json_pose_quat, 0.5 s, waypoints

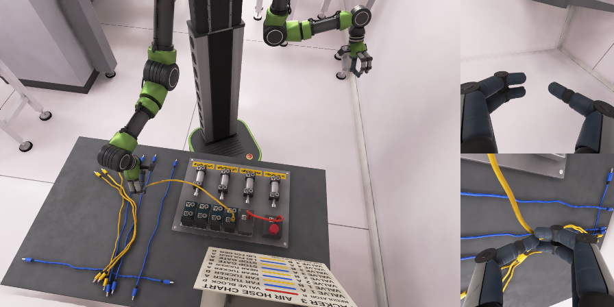R 464 -535 122, 36 0 -93, 88 -35 34, 0, tips 0 -6 130, 12 5 131, -12 4 131. L 382 479 290, 87 -17 -47, -43 21 -88, 31, tips 0 24 129, 12 -24 130, -12 -24 130. Base. Camera 952 -395 1073, -46 22 -86, 39 92 2
{"right": {"position": [0.464, -0.535, 0.122], "rotation": [0.105, 0.808, 0.561, 0.148], "gripper": 0.000, "thumb": [0.000, -0.006, 0.130], "index": [0.012, 0.005, 0.131], "middle": [-0.012, 0.004, 0.131]}, "left": {"position": [0.382, 0.479, 0.290], "rotation": [0.353, -0.504, 0.693, -0.376], "gripper": 0.031, "thumb": [0.000, 0.024, 0.129], "index": [0.012, -0.024, 0.130], "middle": [-0.012, -0.024, 0.130]}, "base": [0.000, 0.000, 0.000]}

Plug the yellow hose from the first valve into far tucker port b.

{"right": {"position": [0.465, -0.535, 0.122], "thumb": [0.000, 0.011, 0.117], "index": [0.012, -0.008, 0.122], "middle": [-0.012, -0.008, 0.122]}, "left": {"position": [0.383, 0.479, 0.290], "thumb": [0.000, 0.024, 0.130]}, "base": [-0.038, 0.001, 0.002]}
